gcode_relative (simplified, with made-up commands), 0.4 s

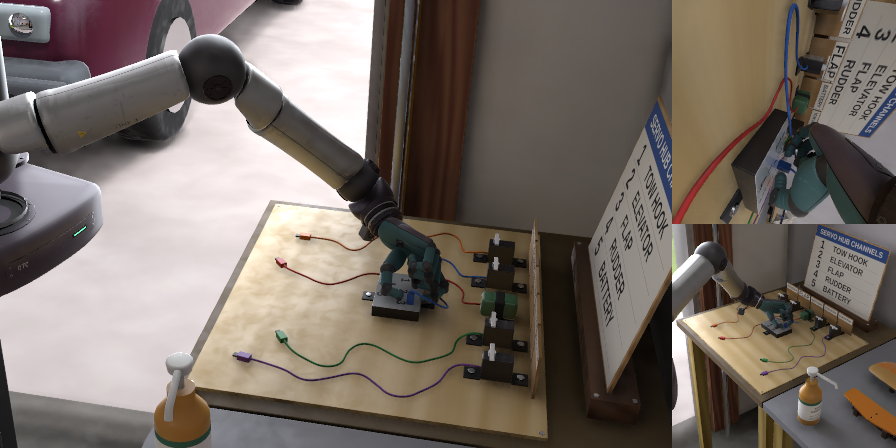R 620 310 27, 27 -83 -49, 94 34 -5, 15, tips 18 27 107, 17 67 108, 6 46 71, -9 40 62, -22 39 60. Camera 1027 -842 833, -37 79 -48, 89 45 4

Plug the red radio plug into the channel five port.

G91 G1 X-1.9 Y3.9 Z6.9 A0.0 B0.0 C0.0 S11.3
M100 (thumb) 0.2 3.3 0.1
M100 (index) 0.1 -3.9 0.5
M100 (middle) 0.2 -3.7 4.5
M100 (ring) 0.0 0.0 1.9
